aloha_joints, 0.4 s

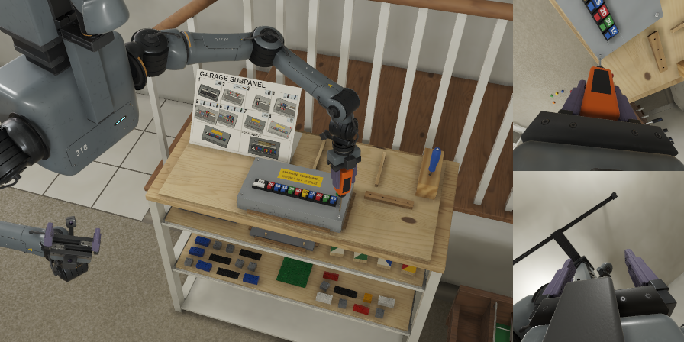R joints -43 23 -21 131 44 72 143, 240 -246 580, 38 0 92, 73 61 -31, 94. L joints 72 59 -92 64 -62 3 66, 536 511 267, 14 -7 -99, 48 88 0, 46. Torso joints 714. Base. Camera 1085 -641 1625, -43 55 -72, 81 59 -3
[1.252, 1.036, -1.607, 1.124, -1.078, 0.044, 1.159, 0.49, -0.752, 0.398, -0.363, 2.279, 0.772, 1.263, 2.492, 1.00, 0.714, 0.000, 0.000, 0.000]

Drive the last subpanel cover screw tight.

[1.221, 1.020, -1.607, 1.087, -1.043, 0.063, 1.141, 0.39, -0.751, 0.397, -0.364, 2.278, 0.772, 1.263, 2.491, 1.00, 0.715, 0.000, 0.000, 0.000]
